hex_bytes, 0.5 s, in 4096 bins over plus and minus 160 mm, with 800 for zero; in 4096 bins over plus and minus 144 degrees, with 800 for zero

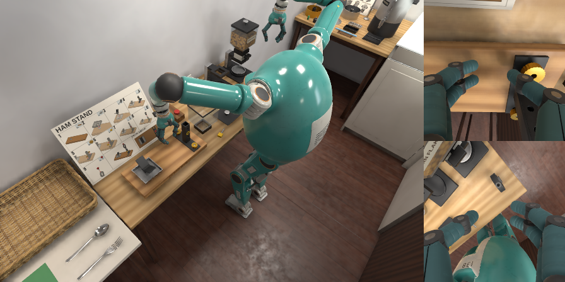R 353 738 1290, -2 100 0, 99 2 12, 44, tips 0 -31 145, 12 30 147, -12 30 147. L -164 999 803, 13 99 -11, 69 -1 73, 39, tips 0 26 144, 12 -30 147, -12 -30 147. Base. Camera 1059, 3 79 62, 100 -4 0

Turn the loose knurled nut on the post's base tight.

800800800800800800A778008008008008008008008008008EA8CD7E0800800800A33800840811800800800800800800800800800
